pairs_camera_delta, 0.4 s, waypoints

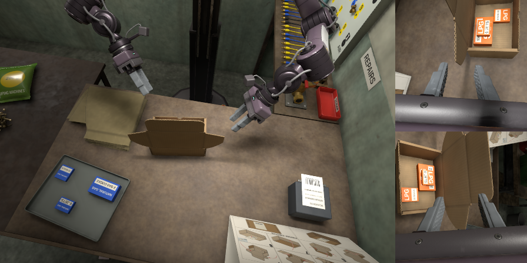R -161 -134 701, 47 82 32, 1 36 -93, 50. L 122 -28 732, -60 57 56, -2 -71 70, 39. Base. Camera 857, 3 -48 -87

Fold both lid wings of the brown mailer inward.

R: position x=+104 y=+14 z=-13 rotation rx=+0.0 ry=+0.1 rz=+0.0 | L: position x=-18 y=+30 z=+7 rotation rx=+10.5 ry=+1.2 rz=+1.6 grip=-3 | base forward=+0 left=+0 turn_left=+0.0
